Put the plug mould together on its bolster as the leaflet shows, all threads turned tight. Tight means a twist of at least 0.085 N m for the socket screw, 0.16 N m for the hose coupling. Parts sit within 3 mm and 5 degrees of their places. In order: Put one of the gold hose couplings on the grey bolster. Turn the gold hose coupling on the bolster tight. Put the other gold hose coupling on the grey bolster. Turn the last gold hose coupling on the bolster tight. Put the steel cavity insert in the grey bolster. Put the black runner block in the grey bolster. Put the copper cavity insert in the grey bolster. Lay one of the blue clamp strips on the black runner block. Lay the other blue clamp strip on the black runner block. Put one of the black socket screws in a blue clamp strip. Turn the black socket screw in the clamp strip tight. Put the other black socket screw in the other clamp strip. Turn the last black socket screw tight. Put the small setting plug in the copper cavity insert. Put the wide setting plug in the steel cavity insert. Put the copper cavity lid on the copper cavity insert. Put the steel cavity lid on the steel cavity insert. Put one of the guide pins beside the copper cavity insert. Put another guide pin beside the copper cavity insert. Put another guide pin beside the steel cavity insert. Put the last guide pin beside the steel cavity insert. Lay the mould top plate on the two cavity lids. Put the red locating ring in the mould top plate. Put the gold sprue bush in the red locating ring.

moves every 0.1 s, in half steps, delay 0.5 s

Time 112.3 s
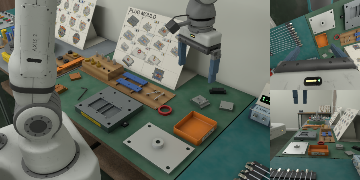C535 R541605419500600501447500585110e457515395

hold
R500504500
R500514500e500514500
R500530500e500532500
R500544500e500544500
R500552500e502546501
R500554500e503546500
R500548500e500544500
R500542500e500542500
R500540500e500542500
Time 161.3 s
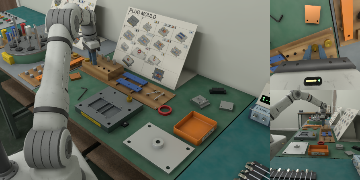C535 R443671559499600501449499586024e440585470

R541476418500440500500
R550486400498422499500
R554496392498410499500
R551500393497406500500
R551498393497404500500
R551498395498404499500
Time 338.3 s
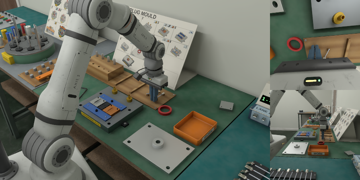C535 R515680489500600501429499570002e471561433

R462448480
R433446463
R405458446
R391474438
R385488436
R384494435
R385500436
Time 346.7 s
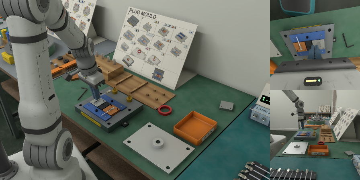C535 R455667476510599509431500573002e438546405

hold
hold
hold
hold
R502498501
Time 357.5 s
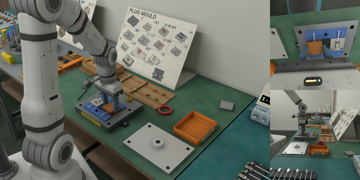C535 R471672468500600501429499570050e445547409

R500500500500500500513
hold
hold
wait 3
R500498500
R500484500
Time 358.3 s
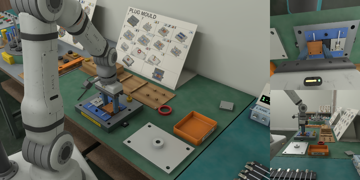C535 R471673468500600501429499570050e445547410

R507470501
R537466501500498500500
R572472503500494500500
R602484506500492500500
R616494507500490500500
R625500506498490499500
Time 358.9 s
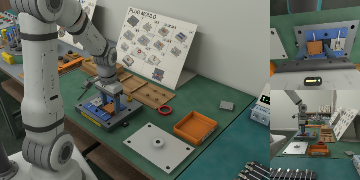C535 R471672468500600501429499570063e445547409

R626500507498490499500
R625500506498488499500
R625500506501488498500
R625502506501488498500
R625500506500488500500
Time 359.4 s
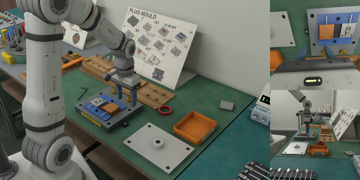C535 R491666469499600501425499567063e450548410

R626500507498488499500
R626500507500488497500
R623502508500488497500
R623502508501488498500
R625502506500488500500
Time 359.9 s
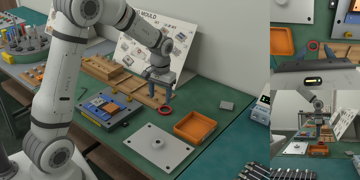C535 R523666471499600501419499559063e468554419

R625504506500490500500
R619514507501490498500
R612524506501492498500
R588534505500494497500
R560544504500494497500
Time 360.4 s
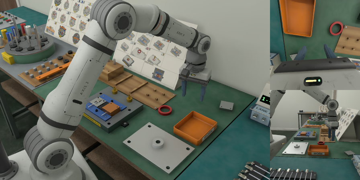C535 R556666473500600500413499549063e488567425

R530540503
R513530500
R502516501
hold
R499500502500500500500
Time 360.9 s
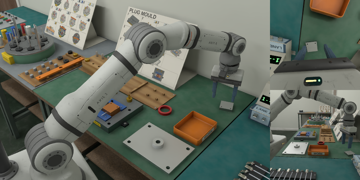C535 R585671475499600500409499542063e508588430

hold
hold
R499508507
R499516514
R500524513
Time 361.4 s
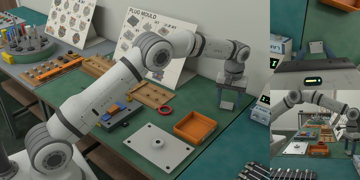C535 R589678475500600501408500540063e511594431

R499522504
R498514499
hold
hold
hold
hold
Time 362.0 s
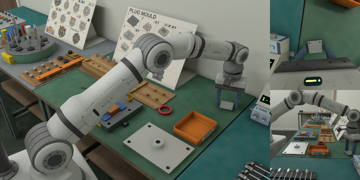C535 R589681478500600500408500540063e512596433

R500498500500500500460
R500498500500500500460
R500500500500500500460
R500500500500500500460
R500500500500500500460
R500500500500500500490
R500496500500498500490
R500482500500496500490
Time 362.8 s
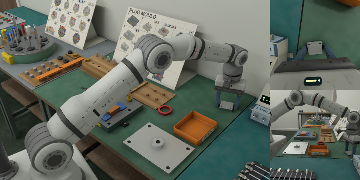C535 R589682478500600500408500540060e512597433

R493464499500490500500
R469444501500476500500
R442432503500462500500
R412436505500448500500
R391452503500440500500
R379470505500432500500
